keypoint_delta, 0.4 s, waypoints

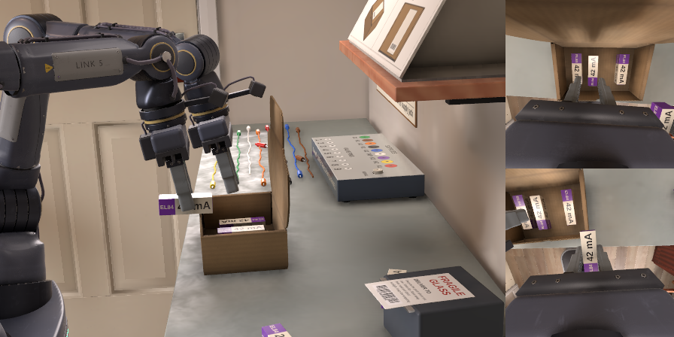R -119 353 1139, 18 98 1, 7 0 -100, 25. L -55 371 1283, 22 97 0, 1 0 -100, 32. Base. Camera 483, -1 26 96, 100 5 0

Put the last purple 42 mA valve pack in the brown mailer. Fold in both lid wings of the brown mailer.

R560524587506499496506499505 L487447588481498474537496469 B500500500
